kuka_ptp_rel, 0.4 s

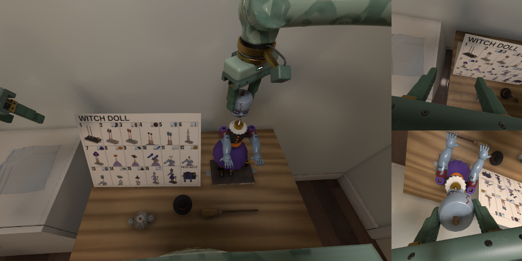R joints 115 34 -106 104 135 -99 68, 449 -138 379, 1 0 -100, -50 87 -1, 55. L joints 55 83 -40 121 113 -101 -118, 425 395 374, 34 -4 -94, -9 -100 1, 68. Torso joints 392. Base. Head -3 52. Camera 124 -4 682, 61 -4 -79, -6 -100 0

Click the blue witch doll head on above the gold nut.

R: PTP_REL {A1 0.19, A2 1.62, A3 -0.67, A4 4.13, A5 -1.79, A6 0.96, A7 2.24}
R: GRIP(44.6)
L: PTP_REL {A1 -0.02, A2 -0.05, A3 -0.01, A4 -0.13, A5 -0.02, A6 0.02, A7 -0.10}
